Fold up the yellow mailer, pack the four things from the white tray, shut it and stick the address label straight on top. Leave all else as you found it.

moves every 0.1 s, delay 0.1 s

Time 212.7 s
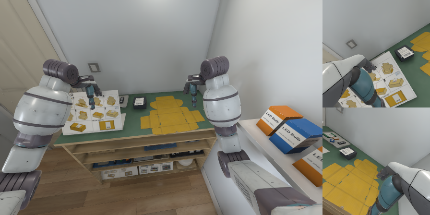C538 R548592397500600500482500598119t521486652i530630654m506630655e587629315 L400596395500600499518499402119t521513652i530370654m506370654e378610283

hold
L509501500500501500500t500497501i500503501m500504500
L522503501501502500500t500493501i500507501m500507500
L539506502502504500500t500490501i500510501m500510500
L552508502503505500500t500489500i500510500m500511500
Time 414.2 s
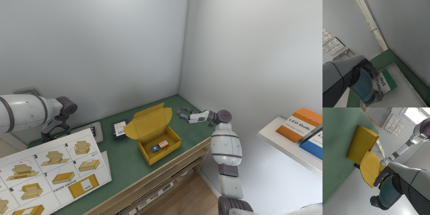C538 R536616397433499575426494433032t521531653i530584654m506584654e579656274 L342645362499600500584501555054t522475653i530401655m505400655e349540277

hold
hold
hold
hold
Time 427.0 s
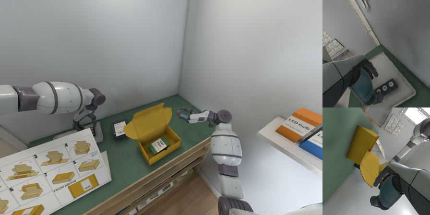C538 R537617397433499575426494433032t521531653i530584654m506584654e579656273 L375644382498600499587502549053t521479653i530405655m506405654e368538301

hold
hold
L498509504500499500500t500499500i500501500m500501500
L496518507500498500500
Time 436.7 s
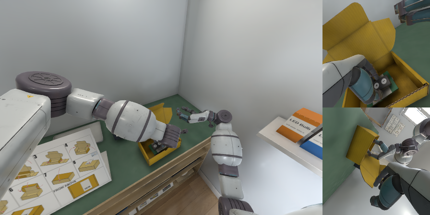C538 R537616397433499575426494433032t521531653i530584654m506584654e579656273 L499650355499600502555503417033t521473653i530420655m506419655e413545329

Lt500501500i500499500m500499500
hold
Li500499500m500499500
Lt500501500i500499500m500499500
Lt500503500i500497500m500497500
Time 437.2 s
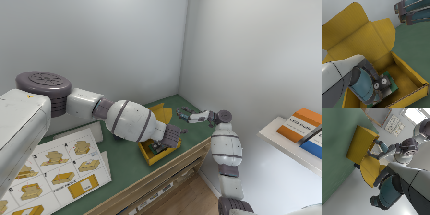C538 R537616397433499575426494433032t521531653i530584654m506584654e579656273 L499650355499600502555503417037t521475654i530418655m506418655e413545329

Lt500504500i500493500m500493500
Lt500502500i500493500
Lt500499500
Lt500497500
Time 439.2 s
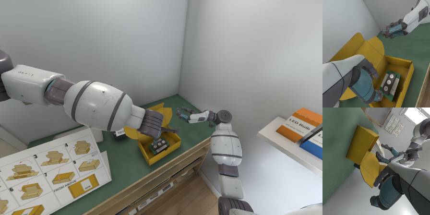C538 R537616397433499575426494433032t521531653i530584654m506584654e579656273 L493628348492599493493492401043t521474654i530410655m506411655e389520314

L489485491494530501500
L490486492494527501500
L491489492495523501500
L494493496497514500500
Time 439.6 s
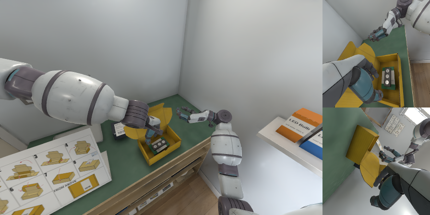C538 R537617397433499575426494433032t521531653i530584654m506584654e579656273 L488622344486599490455484412043t521474654i530410655m506411655e380513306

L498497499
hold
L500500501499500500500
hold
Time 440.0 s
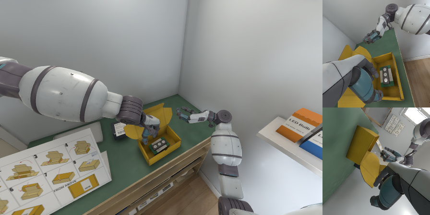C538 R537617397433499575426494433032t521531653i530584654m506584654e579656273 L487621343486598489448483416043t521474654i530410655m506411655e379512305

hold
hold
B496497504
B490491512
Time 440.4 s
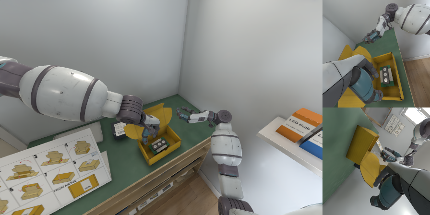C538 R537617397433499575426494433032t521531653i530584654m506584654e580656273 L487621343486598488448482417043t521474654i530410655m506410655e380512304

B483484521
L503498497 B476477530
B470472537
B465467543
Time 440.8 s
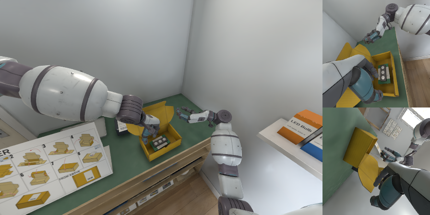C538 R537617397433499575426494433032t521531653i530584654m506584654e579656273 L487621343486598488448482417043t521474654i530410655m506411655e379512304

B462464546
B460462549
B459461550
B460461550
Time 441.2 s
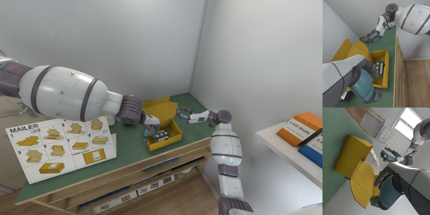C538 R537616397433499575426494433032t521531653i530584654m506584654e579656273 L487621344486598488448483417043t521474654i530410655m506411655e379512305

B462463547
B466467543
B470472537
B475477531
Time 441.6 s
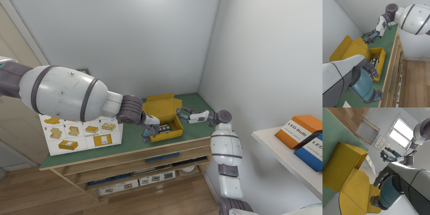C538 R536616397433499575426494433032t521531653i530584654m506584654e579656274 L487620344485598489448483417043t521474654i530410655m506411655e379512305

B482483523
B489490514
hold
hold
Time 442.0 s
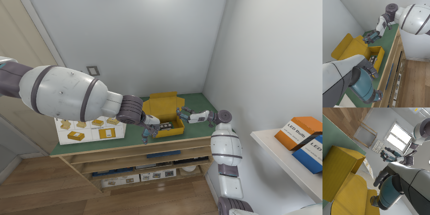C538 R536616397433499575426494434032t521531653i530584654m506584654e578656274 L487620344485598489448483417043t521474654i530410655m506411655e378512305

hold
hold
hold
hold
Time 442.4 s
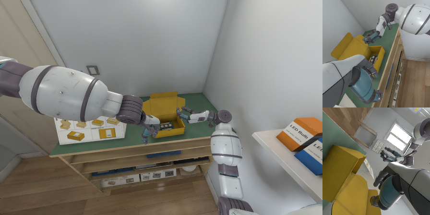C538 R537616397433499575426494433032t521531653i530584654m506584654e579656273 L487621343486598488448482417043t521474654i530410655m506411655e379512304

hold
hold
hold
hold
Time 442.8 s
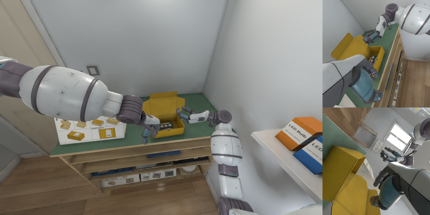C538 R537617397433499575426494433032t521531653i530584654m506584654e579656273 L487621343486598488448482417043t521474654i530410655m506411655e379512304

hold
Le496511500
Le489525499
Le486535499
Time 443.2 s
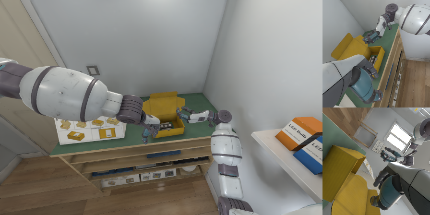C538 R536617397433499575426494433032t521531653i530584654m506584654e579656273 L487620344485598488448482417043t521474654i530410655m506411655e377516305

Le486537498
Le488537497
Le490536497
L501500500e491537497
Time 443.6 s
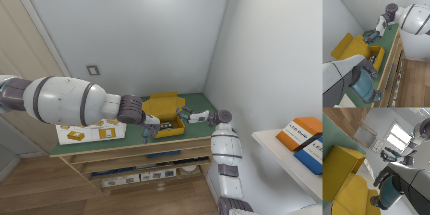C538 R537616397433499575426494433032t521531653i530584654m506584654e579656274 L487620344486598488448483417043t521474654i530410655m506410655e372531303

Le492539497
Le494537496
Le495536496
Le497536496
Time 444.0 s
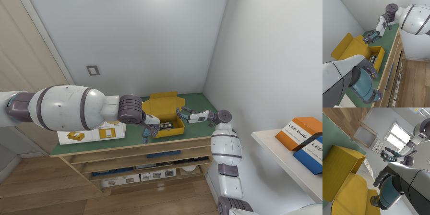C538 R537617397433499575426494433032t521531653i530584654m506584654e579656273 L487621344486598488448482417043t521474654i530410655m506411655e369546302

Le498536496
Le499536496
Le501537496
Le502536495
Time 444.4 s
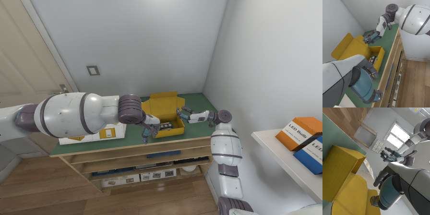C538 R537617396433499575426494433032t521531653i530584654m506584654e579656273 L487621343486598488448482417043t521474654i530410655m506411655e369561300

Le504535494
Le505536494
L501501500e507536495
Le508535495
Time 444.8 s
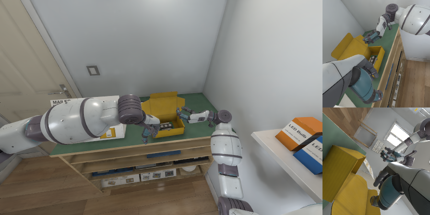C538 R537617397433499575426494433032t521531653i530584654m506584654e579656273 L487621343486598488447482417043t521474654i530410655m506411655e370576298

Le509535494
Le510536493
Le512536493
Le513535493
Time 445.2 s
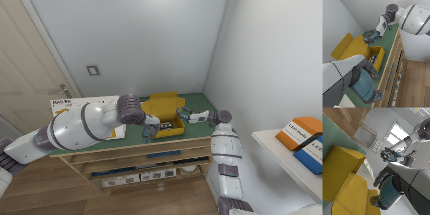C538 R537617397433499575426494433032t521531653i530584654m506584654e579656273 L487621344486598488447482417043t521474654i530410655m506411655e375590295

Le515534493
Le517534493
Le518534492
L500500500e518532492
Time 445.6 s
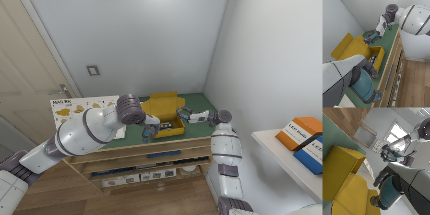C538 R537617397433499575426494433032t521531653i530584654m506584654e579656273 L487621344486598488447482417043t521474654i530410655m506411655e381604291

Le513521495
hold
hold
hold
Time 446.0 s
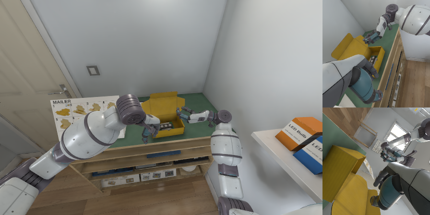C538 R536616397433499575426494433032t521531653i530584654m506584654e579656273 L487621344486598488447482417043t521474654i530410655m506411655e384610290

R503501502499501499500t500499500i500501501m500501501 L493499507503505495500
R507501504497501499500t500496500i500505501m500505501 L486497516507510490500
R509500506496501498500t500495500i500505500m500506500 L476496524510515484500
R509500507496501498500 L472495529512519480500
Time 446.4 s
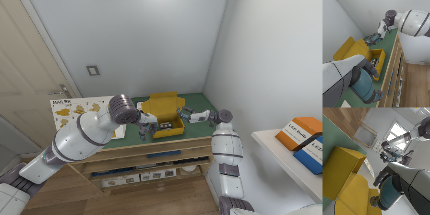C538 R539617398434502575425493434039t521528653i530588655m506588655e581656274 L483620349496600497436495423043t521474654i530410655m506410655e376610282

R511500508495502497500 L469494532514521478500
R513501509494503497500 L469494533514521478500
R516501511494503497500 L469495534514520478500
R517502512494503497500 L470496534514520479500
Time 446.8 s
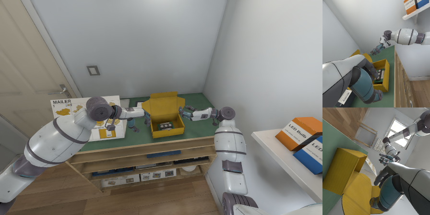C538 R544618402437511577422491438043t521526653i530589655m506590654e586653278 L472617363527595512420529448043t521474654i530410655m506410655e366611266

R518502512493503497500 L472497534515519481500e509519490
R517501512493503497500 L475498533516518484500
R516501511493502497500 L483501527520514492500
R514500510494502497500 L491502521525510501500
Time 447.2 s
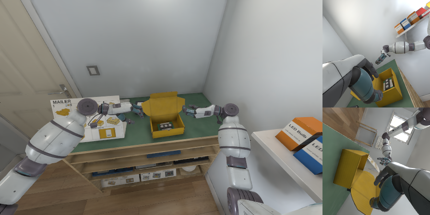C538 R551618407440521578420489441043t521526653i530589655m506590654e592650281 L463616376551583524419555478043t521474654i530410655m506410655e371618264

R513501509495502497500 L498504516528506508500
R512501508495502497500 L500505514530504511500
R509500505 L501505513531503512500
R504500502498501499500 L501506514530503512500e503508494
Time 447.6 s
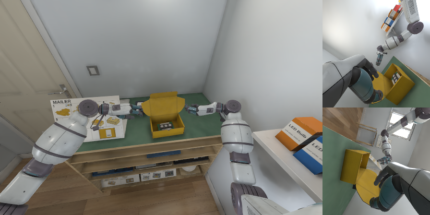C538 R556619410443528577418488444043t521526653i530589655m506590654e595647285 L462617383543573553412547507043t521474654i530410655m506410655e374623263

L500508514530503513500
L499508514530503512500
L500507512528503511500
L501507511524503510500
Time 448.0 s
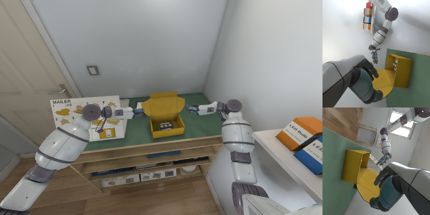C538 R556619410444529577418488444043t521526653i530589655m506590654e596647284 L462619390535552578407524526043t521474654i530410655m506410655e377627260

L500503508516502507500
hold
hold
hold
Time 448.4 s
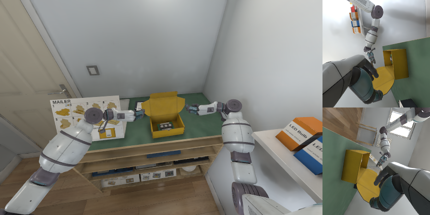C538 R556619410444529577418488444043t521526653i530589655m506590654e596647284 L462620392534543584406514530043t521474654i530410655m506410655e378629259

R496503510499494501500 L501504510500503499500
R493506519497489501500 L503507520499506498500
R492507526496486501500 L504509527499507498500
R492508527495486501500 L503510529498507499500
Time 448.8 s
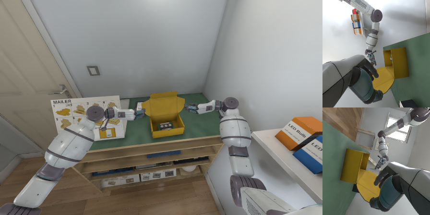C538 R554621416434530569425485435043t521526653i530589655m506590654e596641295 L463622398540542581408517536043t521474654i530410655m506410655e383629265

R489508528497488502500 L503510530499507499500
R485508528499492502500 L504508531500506498500
R480507518499496500500 L511507523
R476502506 L520502514500499501500
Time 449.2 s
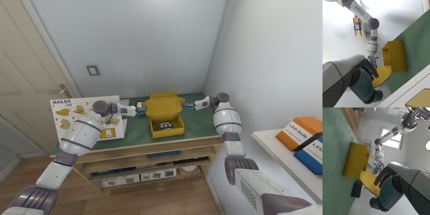C538 R548624425425530558435481426043t521526653i530589655m506590654e592632309 L466626410548542577412519544043t521474654i530410655m506410655e391628277

R474500497 L526499507500496502500e508499508
R476499495 L526499504500495501500e506499505
R481500497500502500500 L519501502500495501500e505501502
R486502498500505499500 L513502501500495502500
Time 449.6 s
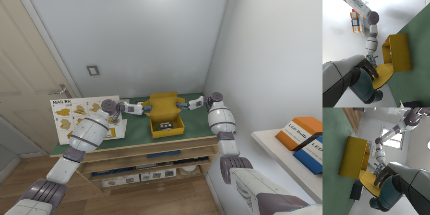C538 R538624425425531559434482427043t521526653i530589655m506590654e587635308 L475626413543543580410517539044t521475654i530410655m506410655e394628280

R492503497501509497500 L507502499500492503500
R497500495501513496500 L505500496501488503500
R500498494501515496500 L504498493501485503500
R500497493501516496500m500499501 L503498493501485503500t501497499
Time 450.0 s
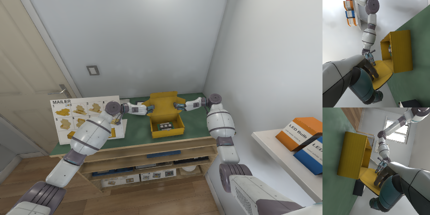C538 R537625424437534570423486438045t521525653i530589655m506591654e587641300 L477626412528544585404513525045t521476654i530410655m506410655e392629276

R500497494501516496500t501502500 L503498494502485504500t501496499
R499498495501516496500e495516476 L503498495502485504500
R499499495501515495500t500503499m501498499e493515477 L504498495502485504500
R499499494501515495500m501497499 L504498495502485504500m500501499
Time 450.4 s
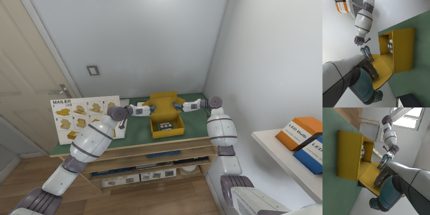C538 R537624422456536582411492456044t522526653i530589655m506591655e586647290 L477626411508543590400507505044t521474653i530410655m506410655e393632272

R499498494501516496500 L504498495502485504500t501498500
R498498494501516496500 L505498495502485504500
R497499495501516495500t500501500 L504499495501485505500
R497498495501515495500m499500500 L504499496501484505500t500498500
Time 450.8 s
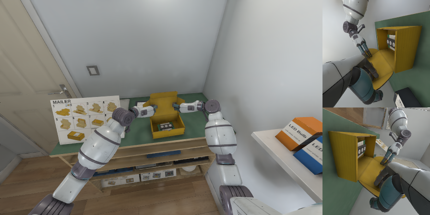C538 R537623421478538590403498476042t521527653i530589655m507589654e583652282 L478625409488541590401501486043t522474653i530410655m506411654e404641269

R496499495501515495500 L504498497501484505500
R496499495501516495500 L506499496502484505500
R496500495501516495500m500501500e485508486 L505500496502484505500e534513498
R496499496501515496500e493506489 L505500497501485505500i500500499e523507502
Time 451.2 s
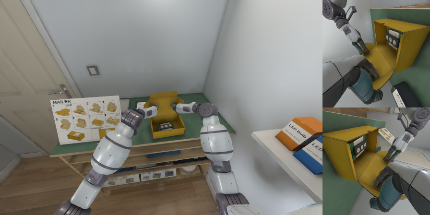C538 R537623419500537593400505498042t521526653i530589655m506589654e577656277 L478625407466538586406495465043t521473653i530410655m506411654e419648268

R497499497501509497500t500501501e499503494 L503499498501490504500
hold
R499501500
L500499500
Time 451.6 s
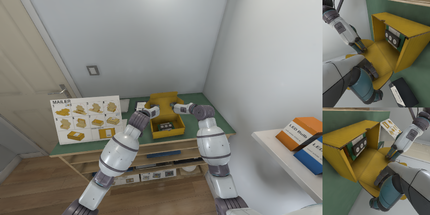C538 R537622418508536593400507506044t521525654i530589655m506589654e577656275 L479624407458536583410493458043t522473653i530410654m506411654e423649268

Rt500503499i500498500m500499500 Lt499500500
R499500497500499501500t500502499i500495500m500495500 L502499498500502499500i500503501m500504501
R498499495500497501500i500495500 L505499496500503499500
R497499493500496501500t500501500i500495500m500495500 L505499494500504499500i500504500m500504500
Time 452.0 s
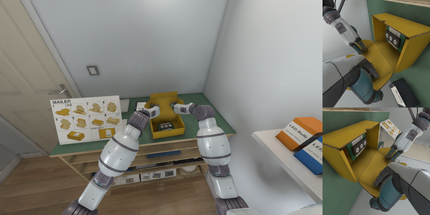C538 R537622417506536593400507504039t521526653i530585655m506586654e578656274 L480624406460537584409493460042t522475653i530412655m506413655e422648268

R497498493500496501500t501500500i500495500m500495500 L506499494500504499500t500499500i500506500m500506500
R498499493500496502500t500501500i500495500m500495500 L505498494500504499500i500506500
R498498494499495502500t500501500i500495500m500495500 L506498495500504498500i500505500m500505500
R498499494499495501500i500495500m500495500 L506498495500504498500i500506500m500505500
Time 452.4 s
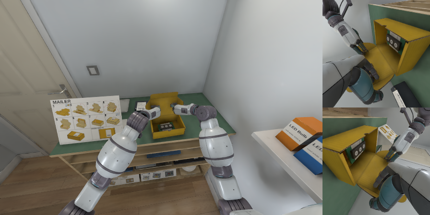C538 R535622414500537593400504498034t522525653i530579655m506580654e582656273 L482624404466537586407495465036t522475653i530419655m506419655e419648267

R498499494500496501500t500501500i500495500m500495500 L506499495500504499500i500506500m500505500
R498499494500496502500i500495500m500495500 L505499495500504499500i500505500m500505500
R497498493500496502500i500494500m500495500 L505498495501504499500i500506500m500505500
R497498494500496501500i500494500m500495500 L505498495501504498500i500506500m500505500
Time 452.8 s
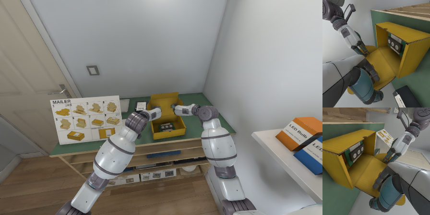C538 R534621411493537593400502492028t522524654i530573655m506573654e585655273 L484623402471537588405497470030t522475654i530426655m506426655e416647266

R498500494500496501500i500494500m500495500 L505499495500504498500i500506500m500505500
R499500496500497501500i500494500m500495500 Li500506500m500506500
Ri500495500m500495500 L501499499500501500500i500506500m500506500
Rt500506499i500498499m500500499 Lt499495499i500502499m500501499
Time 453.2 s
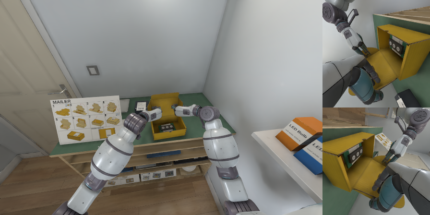C538 R533621410489537592401501488022t522524654i530566655m506567655e586655272 L486623401475537589404499474022t522475654i530433655m506433655e414647266

Rt500512499i500497498m500500499 Lt500489499i500504498m500500499
Rt501517497i500494497m500499498 Lt500483497i499506497m500501498
Rt501519496i500492496m500496498 Lt501482496i499508496m500504498
Li500506497
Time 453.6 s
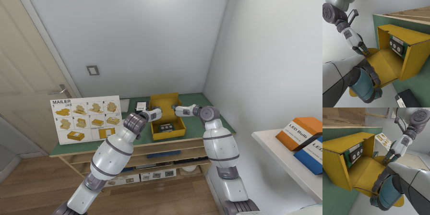C538 R533621410489537592401501488005t523536652i530559652m506566653e586655272 L486623400475537589404499474005t522463652i529440652m506435653e413647266

Rt500512498i499494499m500496500 Lt500489498i500505499m500505499
Rt500509498 Li500505499
Rt500510498i499493499m500496500 Lt500491498i500507498m500503500
Rt500512497i500491497m500495499 Lt501489498i500509498m501504500
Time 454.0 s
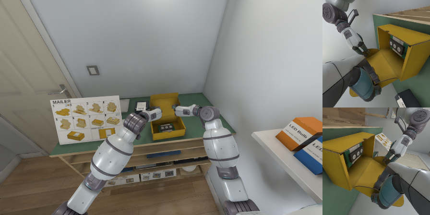C538 R533621410489537592401501488000t523539652i529558653m506561652e586655272 L486623400475537589404499474000t522460652i530441652m506439652e414647266

Rt500513497 Lt501488497
Rt500514496m501496499 Lt501487497i499509497
Rt500515496 Lt501484496m500504499
hold
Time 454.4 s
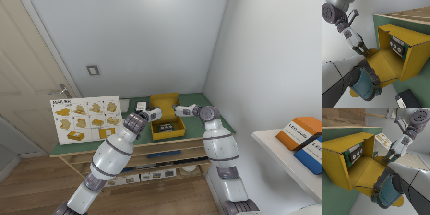C538 R533621410489537592401501488000t523539652i530557653m506558652e586655272 L486622400475537589404499474000t522461653i530443653m507441653e414647266

Rm500498499
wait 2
R494504490501505501500e486508484 L509505493502495500500
R491508480502509502500e475515468 L516509485503491499500
R494513473503507504500e480516459 L516514477504493497500
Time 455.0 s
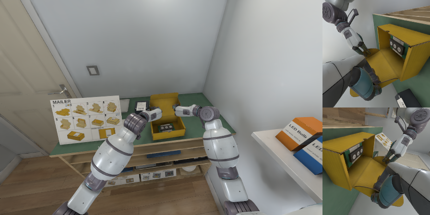C538 R532622408493536593400500492000t521539652i530557653m506559653e582658266 L488623399472536589405500470000t521461653i530443653m506441653e421651262

R501516475504503505500t504515496i499491496m500498500 L508517477506497497500
R503521479508500505500 L504521481510500498500
R502525482512499505500e507505452 L503524484513501499500t505484495i499508496
R502529484515498506500e510503451 L503528485516501500500
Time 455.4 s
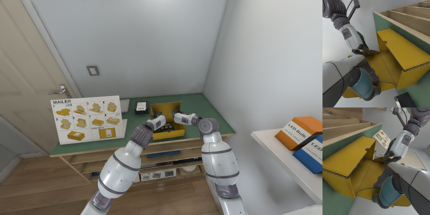C538 R532628399494527596400495496000t520539652i530558653m506558653e582661249 L491629391469527591406506467000t520461653i530443653m506442653e425658246

R502528487516499506500 L503527487517501501500
R502521492511500503500 L503519492512501502500
R501510498505500501500 L502508497
L501501501
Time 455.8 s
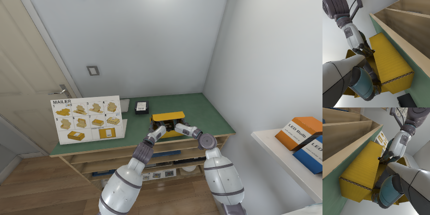C538 R533635394492509599401489493000t521539652i529558653m506558653e585661238 L492637386470509595405511469000t522460652i529441653m506442653e428661233

Lt503485496i499511496m500502499
Rt505515496i499489495
hold
hold
